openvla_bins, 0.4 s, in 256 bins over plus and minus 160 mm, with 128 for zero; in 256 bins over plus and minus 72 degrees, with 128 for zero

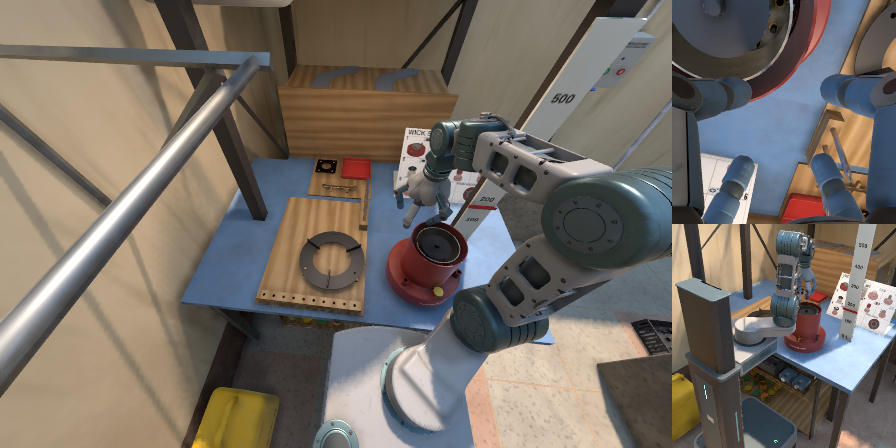R 237 -34 690, 0 54 84, -79 -52 33, 75, tips 0 -47 158, 50 0 158, 0 47 158, -51 0 158. Base. Head 7 53. Camera 793, 0 -61 -79

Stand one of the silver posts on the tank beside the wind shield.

106 112 149 126 128 128 57 128 142 128 116 128 128 128 116 128 140 128 128 128 128 128 128 128
